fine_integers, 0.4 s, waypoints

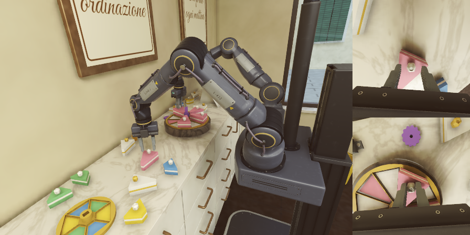R 594 -192 115, 8 -5 -100, -10 -99 4, 18. L 529 252 70, 0 0 -100, -85 -52 0, 42. Base. Camera 34 826 516, 46 -80 -38, -88 -47 -8
59408,-19218,11457,30922,-1588,1319,1787,52942,25207,6984,-27414,15332,-2,4188,0,0,0

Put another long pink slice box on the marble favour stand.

59758,-19431,10568,31379,-1626,246,3489,52954,25234,5840,-27404,15336,-18,1388,3,-3,0
